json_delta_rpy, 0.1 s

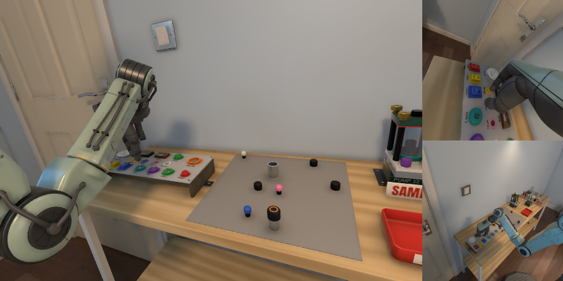R 454 320 78, 1 3 -100, 9 100 3, 11, tips 20 34 149, 21 77 150, 8 52 89, -13 49 80. Camera 244 -344 333, 57 74 -35, 76 -64 -12

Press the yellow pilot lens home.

{"arm": {"position": {"x": 3.1, "y": -13.4, "z": 12.0}, "rotation": {"roll": 0.1, "pitch": -0.2, "yaw": -1.6}, "grip": 0.14, "index": {"index_x": -0.5, "index_y": 1.6, "index_z": 0.2}}}
